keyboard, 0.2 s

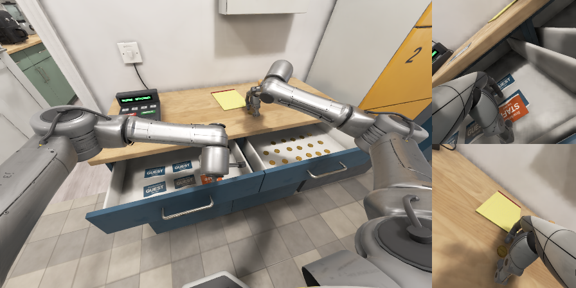R 167 394 644, 0 100 0, -29 0 96, 25, tips 15 22 122, 17 79 123, 7 47 81, -11 43 72. L -18 526 382, 0 100 0, 28 0 -96, 35, tips 14 -15 126, 17 -87 127, 7 -47 79, -11 -44 70. Camera 552, 0 68 73, 100 0 0

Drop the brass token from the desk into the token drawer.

R> f2 L> ring 0 0 1
